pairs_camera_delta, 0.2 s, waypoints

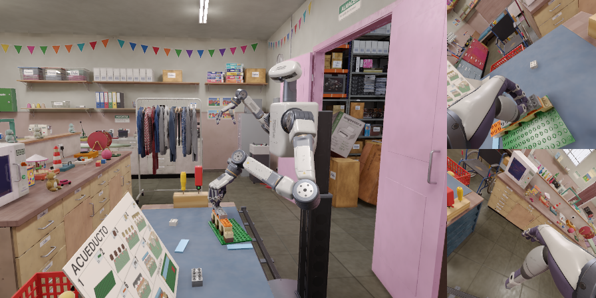R 19 -182 1875, 0 99 13, -100 1 -7, 96, tips 15 -12 123, 21 106 124, 4 106 125, -13 107 122, -28 104 102. L -26 240 1212, 0 99 14, 96 -4 29, 0, tips 16 -45 121, 23 -55 124, 6 -54 123, -10 -40 63, -21 -39 57. Base. Camera 522, 0 -99 -13

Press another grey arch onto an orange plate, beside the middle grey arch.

R: position x=+0 y=+0 z=+0 | L: position x=+0 y=+12 z=+2 grip=+10 thumb thumb_x=-1 thumb_y=+10 thumb_z=+3 index index_x=+1 index_y=-4 index_z=+1 middle middle_x=+0 middle_y=-6 middle_z=+2 ring ring_x=+0 ring_y=+0 ring_z=+3 little little_x=+0 little_y=+0 little_z=+3 | base forward=+0 left=+0 turn_left=+0.0
